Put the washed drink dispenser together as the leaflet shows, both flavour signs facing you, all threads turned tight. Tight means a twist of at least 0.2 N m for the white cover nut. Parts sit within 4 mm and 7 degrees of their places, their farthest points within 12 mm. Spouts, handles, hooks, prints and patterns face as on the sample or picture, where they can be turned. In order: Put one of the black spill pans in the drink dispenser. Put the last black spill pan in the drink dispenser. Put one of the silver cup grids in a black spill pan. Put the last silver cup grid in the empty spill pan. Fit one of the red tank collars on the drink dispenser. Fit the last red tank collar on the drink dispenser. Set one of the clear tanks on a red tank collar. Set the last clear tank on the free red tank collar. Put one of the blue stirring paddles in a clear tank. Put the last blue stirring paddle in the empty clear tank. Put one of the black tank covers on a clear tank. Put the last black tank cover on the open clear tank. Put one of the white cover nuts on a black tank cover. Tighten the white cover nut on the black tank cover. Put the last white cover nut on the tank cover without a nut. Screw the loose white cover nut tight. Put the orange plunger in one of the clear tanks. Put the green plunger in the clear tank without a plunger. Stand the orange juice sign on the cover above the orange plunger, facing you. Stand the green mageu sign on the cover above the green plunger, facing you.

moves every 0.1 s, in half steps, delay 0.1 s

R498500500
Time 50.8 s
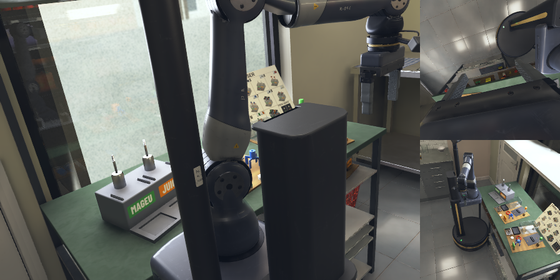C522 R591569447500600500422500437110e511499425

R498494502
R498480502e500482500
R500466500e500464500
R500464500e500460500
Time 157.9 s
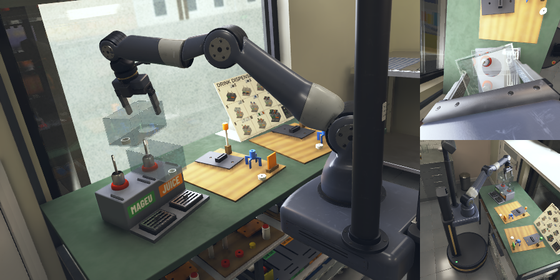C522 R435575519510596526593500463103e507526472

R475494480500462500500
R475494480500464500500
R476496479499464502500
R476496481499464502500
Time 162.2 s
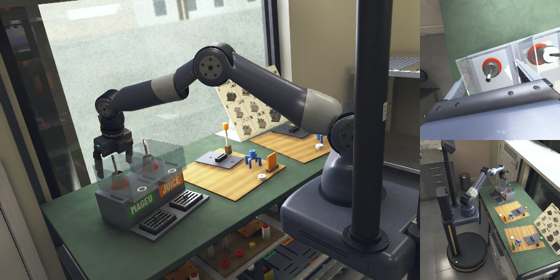C522 R407613499478596517561500579103e499535467

R506524499
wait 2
R506518499
R506510499
R506504499
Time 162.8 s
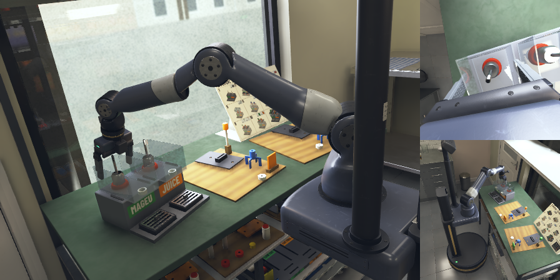C522 R407613499477596517561500579103e499535467

R504498498498500499510
R504496498
hold
R504496501
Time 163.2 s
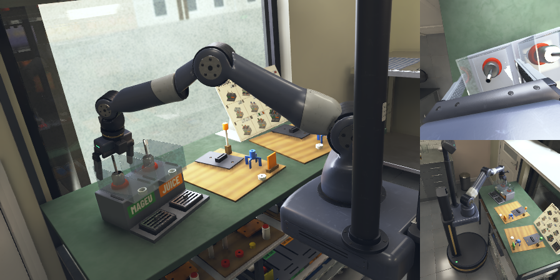C522 R407613499478596517561500579110e499535467

R504494501
R503480499
R503460499
R504444501500502500500
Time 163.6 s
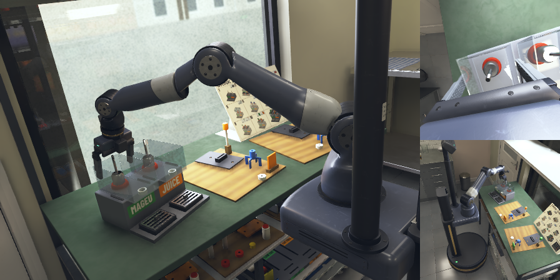C522 R407612499478596517561500579110e499535467

R509436501497508498500
R519434508495520494500
R535438517493532493500
R552454523491536492500
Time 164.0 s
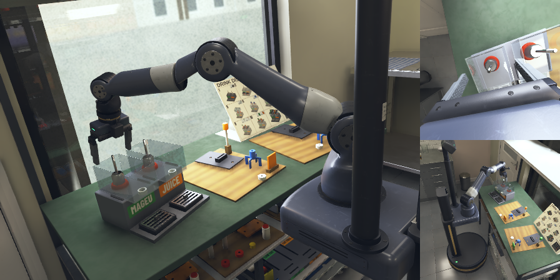C522 R410597500482597516569500572110e501531467

R565468530490536490460
R572484533488536492460
R582496539488536492460
R588506541488534492460
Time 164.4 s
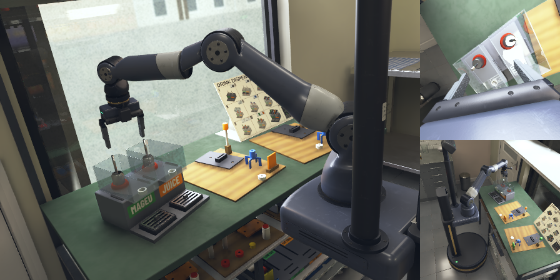C522 R424592507492599512586501551095e508524471

R593514545487536494460
R598518548488536497460
R600520549488536497465
R598522548488536497500
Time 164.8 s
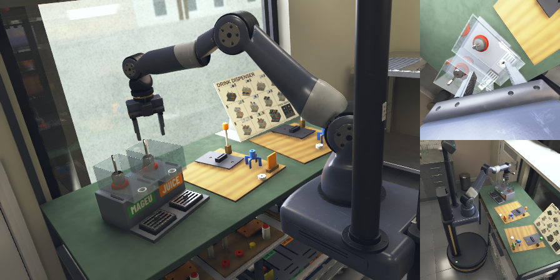C522 R441595516498600505596501529063e516518475

R600522549486536495500
R600522549487536498500
R600522549486536500500
R596522547487536501500
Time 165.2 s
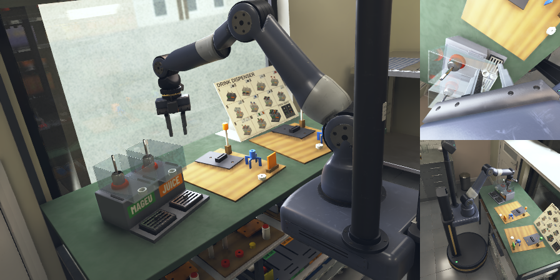C522 R462600526500600495600500502037e526513482

R596522547487536501500
R596520547487534501500
R595520548488536504500
R593522549488536504500
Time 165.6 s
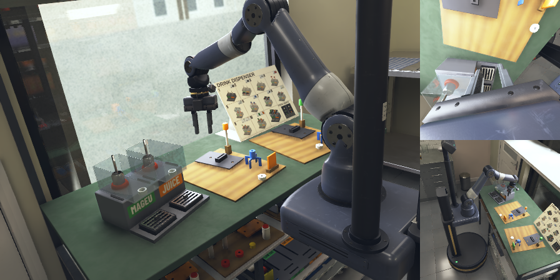C522 R485606538495599485596501472037e538510491

R593524549488536504500
R594526547489534505500
R591530548491534506500
R589540547490534508500
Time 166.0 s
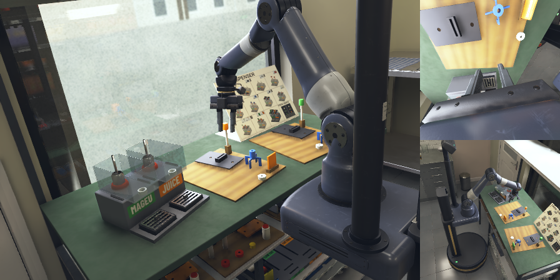C522 R502610547487597479587500450037e546511497

R580550543490532508500
R565560532492526504500
R544562521496516502500
R522552510499508502500
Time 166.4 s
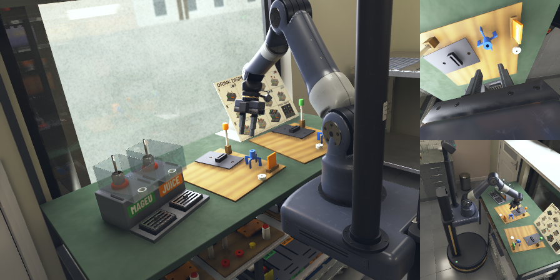C522 R520623557477594476572500430037e555518509

R508536503
R501520498
R499510497
hold
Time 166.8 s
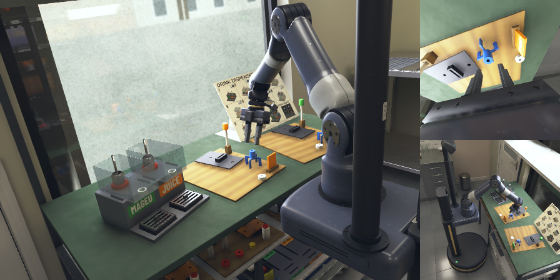C522 R522630558476594476570500429037e555520511

hold
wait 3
R498500499
hold
hold
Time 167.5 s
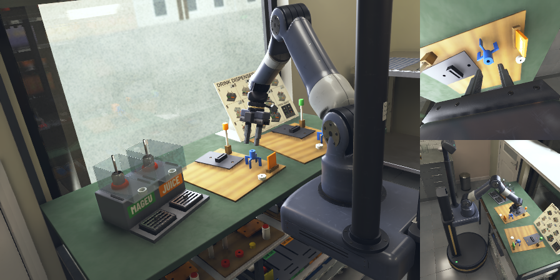C522 R522631558476594476570500429037e555520511

hold
R501514498
R501532498
R501542498
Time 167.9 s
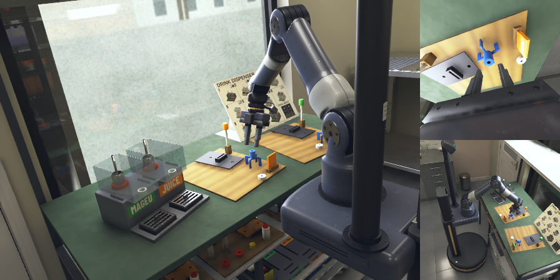C522 R522634558476594476570500429037e554522513

R501542498
R501530498
R501516498
R501504498
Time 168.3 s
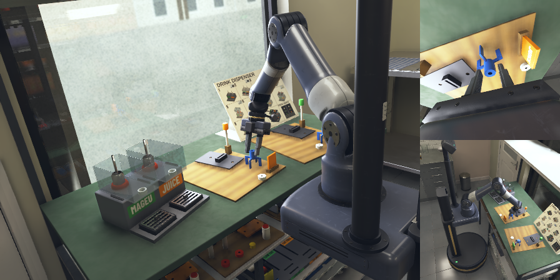C522 R522641558476594476570500429037e553526515

hold
R501500498500500500463
hold
R501498498
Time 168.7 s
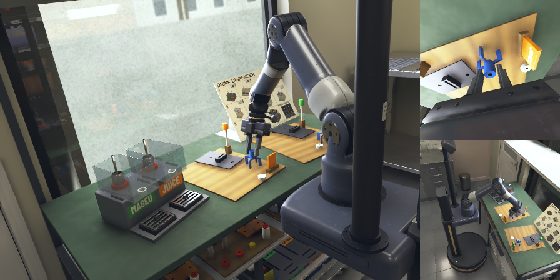C522 R522641558476594476570500429023e553526516

hold
hold
hold
R501480498
R501458498
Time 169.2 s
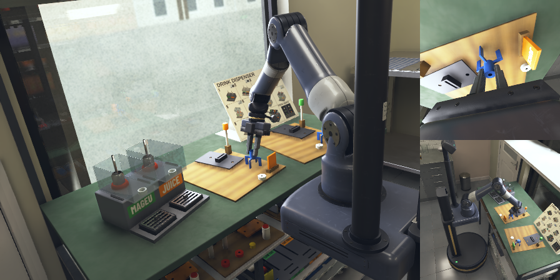C522 R522641558476594476570500429022e553526516

R499432497
R493412495
R482400490
R471400482
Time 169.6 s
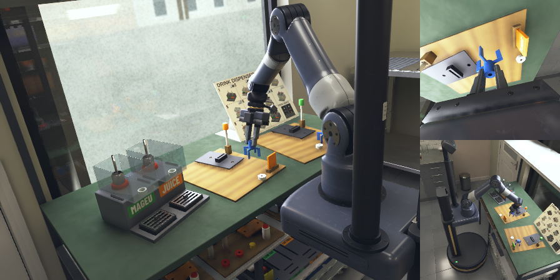C522 R520625557476594476570500429022e555516507

R458406476500502500500
R445414470
R433426464500502500500
R423440460
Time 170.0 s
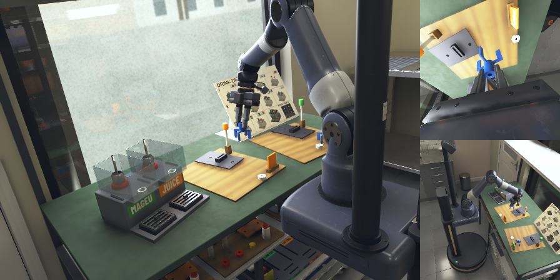C522 R510606552476594477569500428022e552509497

R417454455499502502500
R412464452499504502500
R410470451
R407472448499502502500
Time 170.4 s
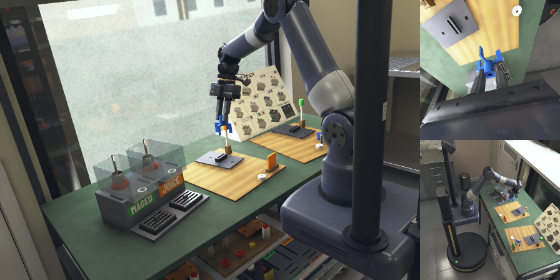C522 R492596542475594477568500427022e546506490

R409474449499502502500
R410476451500504500500
R409476449
R409474449500502500500
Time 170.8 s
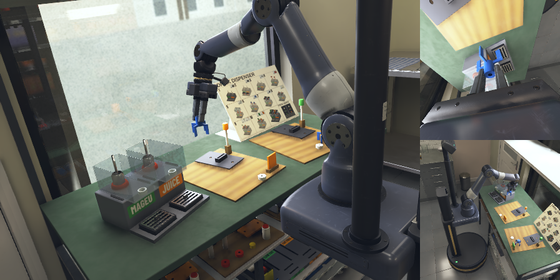C522 R471591531475594477566500425022e537508485

R409474452499504502500
R412476452
R409476449501502503500
R410474451502502501500
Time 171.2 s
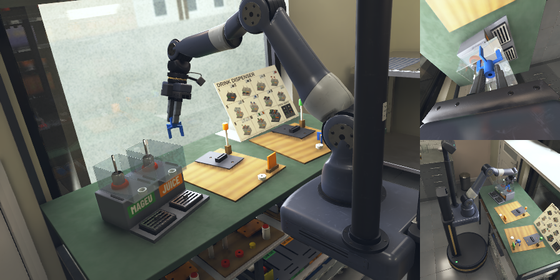C522 R451586521474594478565500424022e528511482

R410474451500504500500
R412476452499504502500
R410480451
R409484449499502502500
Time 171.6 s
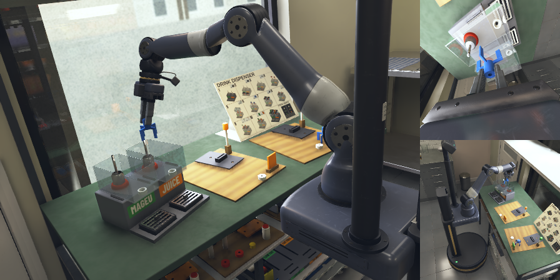C522 R431581510474594479563500422022e516519479

R409494449500504500500
R414506453
R432526461501502503500
R455542474
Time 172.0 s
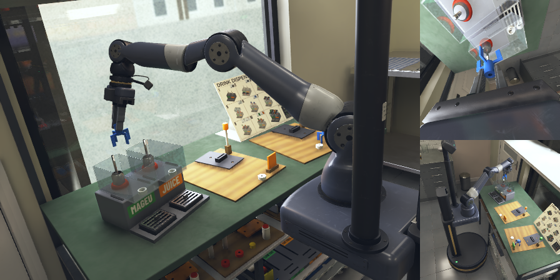C522 R411581500474594479562500421022e502536477

R481538489
R497528498
R504514501
R504508501
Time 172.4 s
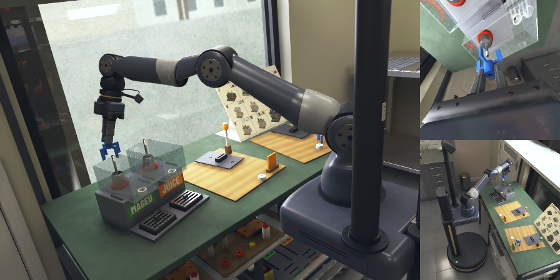C522 R407589498473594479561500421022e500538477

hold
hold
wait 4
R506496502
hold
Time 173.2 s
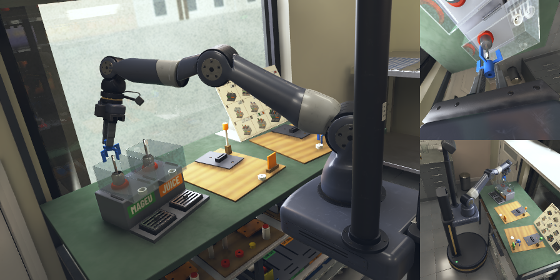C522 R407590498473594479561500421022e501538477

hold
R503498499
hold
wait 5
R503510499
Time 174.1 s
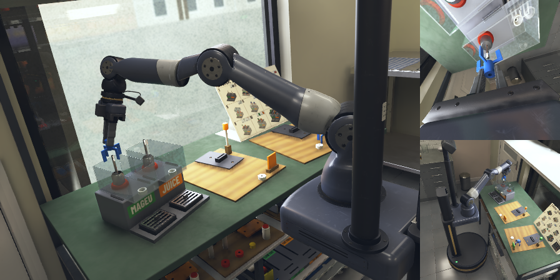C522 R407590498473594479561500421022e501538477

R503522499499500502500
R504524498
R503520499
R503522499
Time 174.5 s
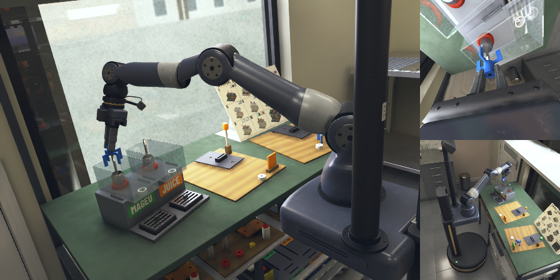C522 R407595498472594479561500421022e501537477

R503530499
R503542499
R503552499
R503548499
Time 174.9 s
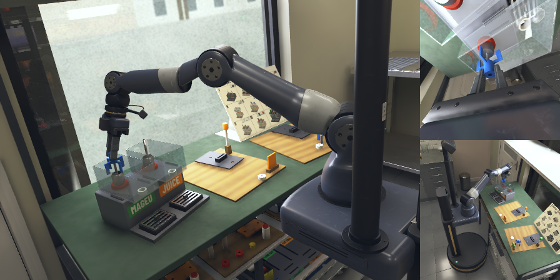C522 R407603498472594479561500421022e500538477

R503536499
R504524501
R503514499
R503506499
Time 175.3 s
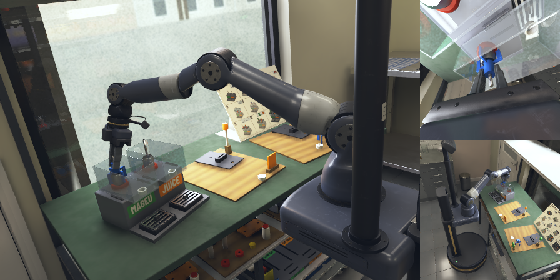C522 R407610498472594479561500421022e500540478

hold
hold
hold
R504498501500500500510
hold
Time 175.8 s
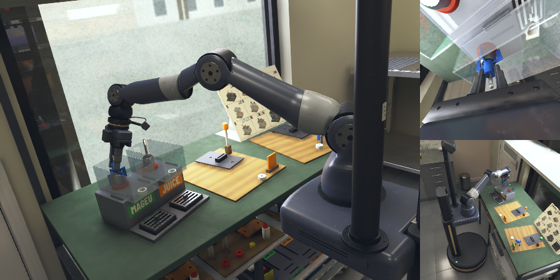C522 R407611498472594479561500421027e499540478

R503496499
hold
R503492499
R503478499
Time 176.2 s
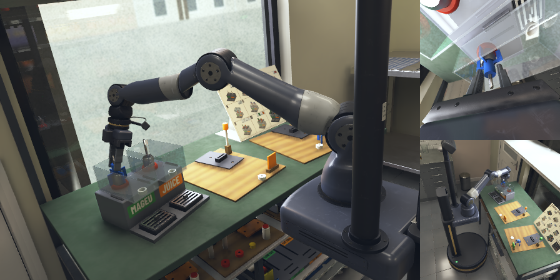C522 R407611498472594479561500421032e499540478

R504460501
R512440503
R522426510
R549428524
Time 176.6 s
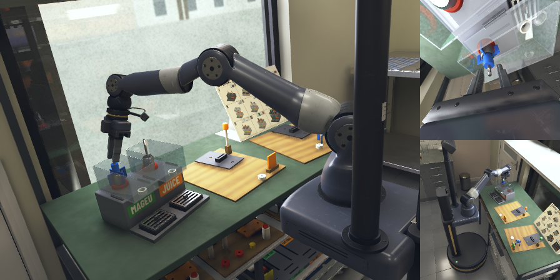C522 R409599499472594479561501421032e502535477

R576442538501502498505
R593464545502502497500
R599484546
R601500550
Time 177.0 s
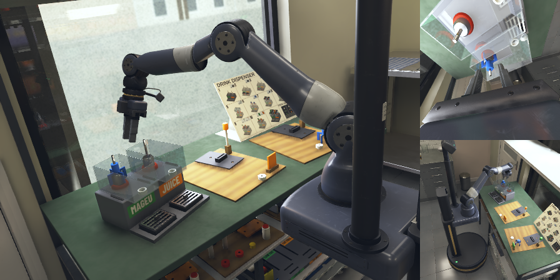C522 R427591508473594480560501420037e515520479

R601506550502500497500
R601510550502502497500
R600510549502502497500
R600512549
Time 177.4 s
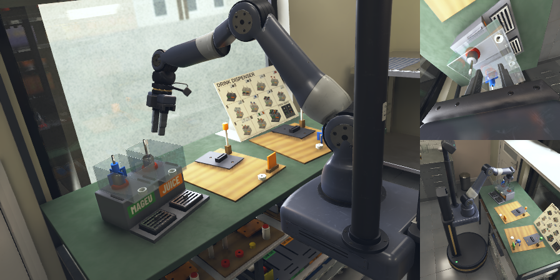C522 R449593519474595482560501420037e527511481

R601512547502500497500
R603512549502502497500
R600510549
R601512550501502496500
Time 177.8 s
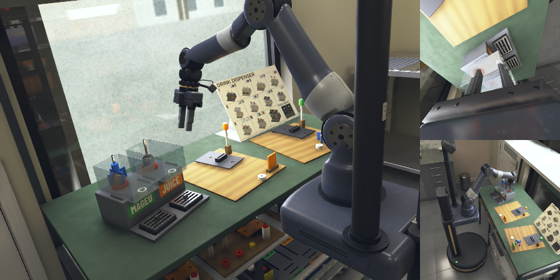C522 R468596528476595483559501419037e535508483

R600512549
R601512550502500497500
R600512549
R599512546502502497500
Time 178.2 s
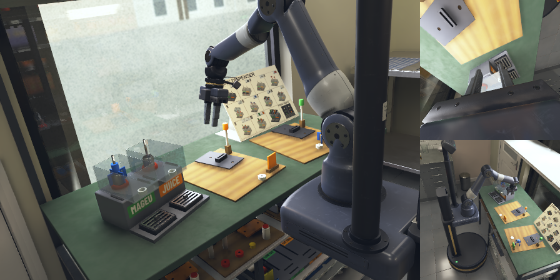C522 R492599540477596484559500419037e547505488

R600512549
R601514550502502497500
R600514549
R599512546502502497500
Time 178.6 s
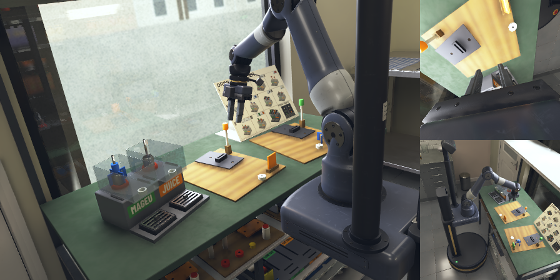C522 R513602551479597485557500418037e555505492

R601512547
R600514549502500497500
R600514549
R600512549502502497500
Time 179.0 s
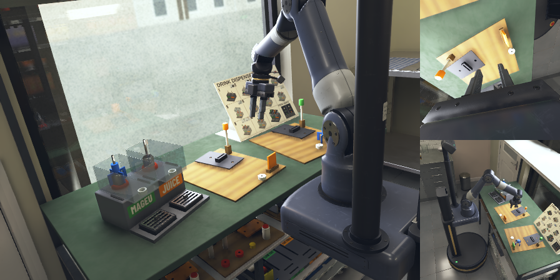C522 R532605560480597486557500418037e561506497

R601512547
R599514546502502497500
R598514548
R598512548502500497500
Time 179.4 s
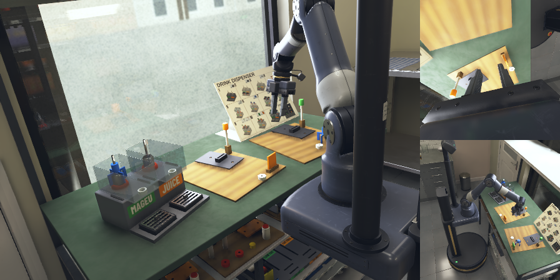C522 R554608571481597488556500417037e569510504

R598512548502502497500
R598514548
R599516546502502497500
R596518547
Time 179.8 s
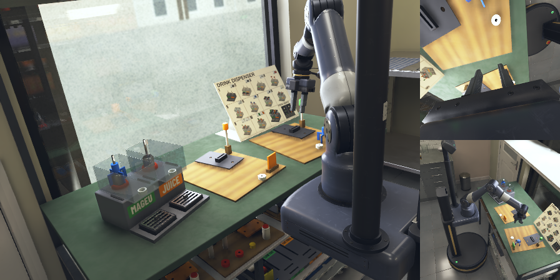C522 R575611581483598489555500416037e578517511

R595522546502500497500
R593532545
R587542540502502497500
R568554532
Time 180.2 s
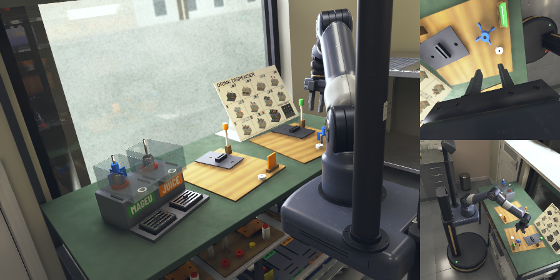C522 R598618593485598490554500416037e590532521

R546560522
R522550510
R506534502
R498516499
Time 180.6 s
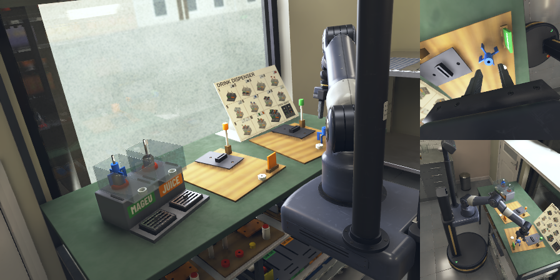C522 R604629596485598490554500416037e594541526

R499508497
R499502497
R499500497
hold
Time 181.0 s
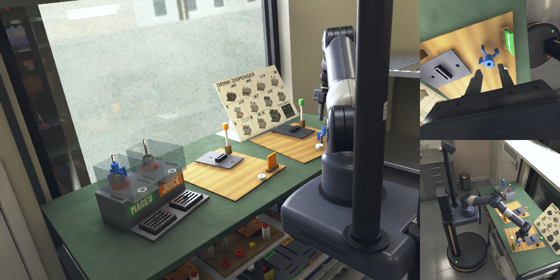C522 R604631596485598490554500416037e594542526

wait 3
R495498497
hold
hold
R499500497
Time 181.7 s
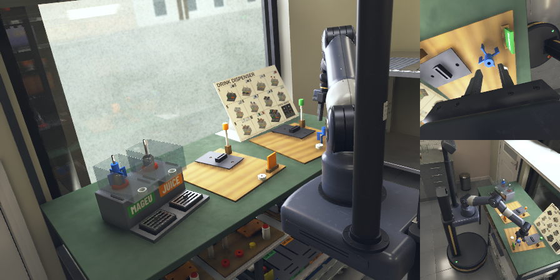C522 R604631596485598490554500416037e594541526

hold
hold
R498512499
R500528500
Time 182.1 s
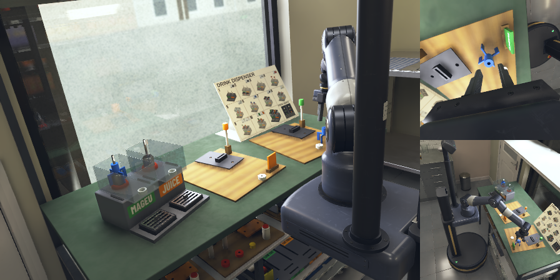C522 R604632596485598490554500416037e594542526

R501540498
R501542498
R499534497
R498518499
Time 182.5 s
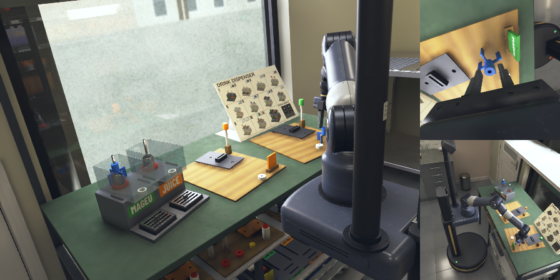C522 R604640596485598490554500416037e594546528

R499506497
hold
hold
R499498497500500500463
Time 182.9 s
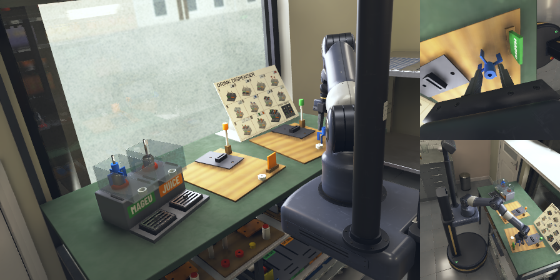C522 R604641596485598490554500416037e594547528

hold
hold
hold
hold
